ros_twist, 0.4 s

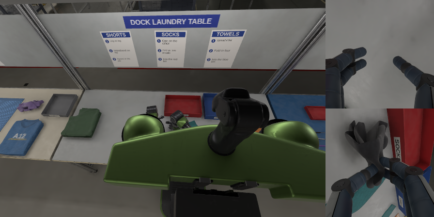R 473 96 142, 55 -8 -83, 82 -12 56, 1, tips 0 -11 145, 12 7 147, -12 7 147. L 502 304 93, 37 17 -91, -82 -39 -41, 46, tips 0 32 145, 12 -31 146, -12 -31 147. Base. Camera -109 122 1248, 55 8 -83, 8 -100 -5

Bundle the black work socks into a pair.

right_twist: {linear: {x: -0.102, y: -0.013, z: -0.052}, angular: {x: -0.01, y: -0.10, z: 0.00}}
right_gripper: {position: 0.000}
right_thumb: {thumb_x: 0.000, thumb_y: 0.000, thumb_z: 0.000}
right_index: {index_x: 0.000, index_y: 0.000, index_z: 0.000}
right_middle: {middle_x: 0.000, middle_y: 0.000, middle_z: 0.000}
left_twist: {linear: {x: 0.000, y: 0.000, z: 0.000}, angular: {x: 0.00, y: 0.00, z: 0.00}}
left_gripper: {position: 0.046}
left_thumb: {thumb_x: 0.000, thumb_y: 0.000, thumb_z: 0.000}
left_index: {index_x: 0.000, index_y: 0.000, index_z: 0.000}
left_middle: {middle_x: 0.000, middle_y: 0.000, middle_z: 0.000}
cmd_vel: {linear: {x: 0.000, y: 0.000}, angular: {z: 0.000}}
